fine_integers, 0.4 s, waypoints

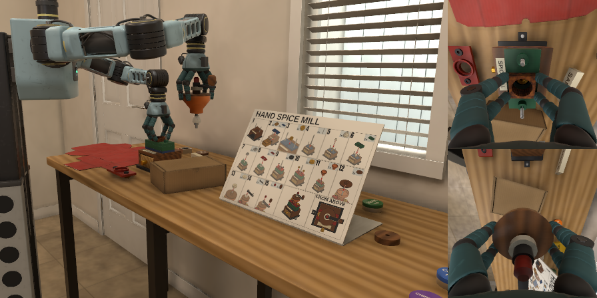R 490 -157 301, 0 0 -100, 92 39 0, 76, tips 19 -45 131, 19 47 131, -19 47 131, -19 -45 131. L 407 91 128, 0 0 -100, 92 39 0, 38, tips 18 27 130, 19 -28 131, -19 -27 131, -19 27 131. Base. Camera 158 -1412 406, 32 92 -21, 95 -32 1
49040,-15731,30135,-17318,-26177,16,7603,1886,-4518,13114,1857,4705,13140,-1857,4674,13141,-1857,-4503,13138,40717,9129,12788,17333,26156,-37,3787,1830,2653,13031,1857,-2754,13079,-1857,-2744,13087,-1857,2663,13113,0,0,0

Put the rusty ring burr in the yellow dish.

48994,-15732,30286,-17329,-26194,19,6143,1774,-1671,12805,2357,306,12239,-1357,474,12241,-1357,-502,12238,41735,11162,19891,17179,26320,20,2302,1831,1128,12595,1857,-219,12220,-1857,-190,12217,-1857,68,12233,7,18,3
